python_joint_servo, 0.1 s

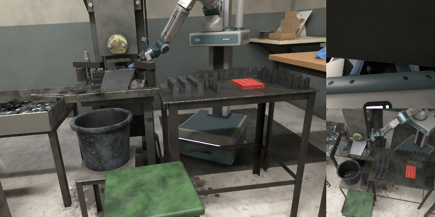R joints -10 75 -35 102 24 -41 -148, 658 -279 794, 67 -60 -43, -67 -74 -2, 52. Torso joints 551. Base. Camera 1737 573 983, -81 -49 -32, -50 87 -5
arm.servo_j([-0.177, 1.302, -0.607, 1.783, 0.416, -0.711, -2.576])
arm.gripper.move(0.052)
torso.move(0.551)
base.move(0.000, 0.000, 0.000)

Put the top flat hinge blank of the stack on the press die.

arm.servo_j([-0.164, 1.290, -0.593, 1.791, 0.405, -0.721, -2.552])
